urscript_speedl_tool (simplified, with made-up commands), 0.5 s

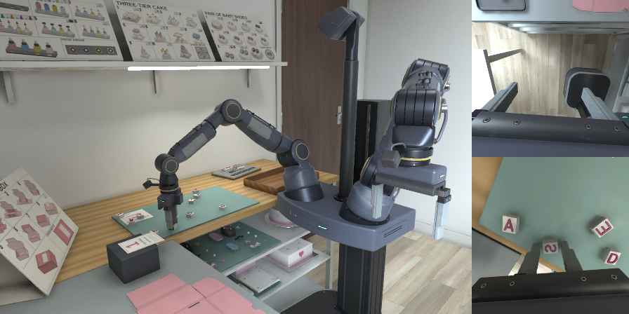R -253 507 1108, 0 100 0, 20 0 98, 36. L 324 287 597, 0 100 0, -58 0 82, 110. Base. Camera 1339, -1 23 97, 100 4 0

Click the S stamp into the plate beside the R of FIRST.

right: speedl(in_tool([0.000, 0.000, 0.003, 0.00, 0.00, 0.00]), a=5)
right: rq_move(255)
left: speedl(in_tool([0.000, 0.000, 0.000, 0.00, 0.00, 0.00]), a=5)
left: rq_move(0)
set_base([0.000, 0.000, 0.000])
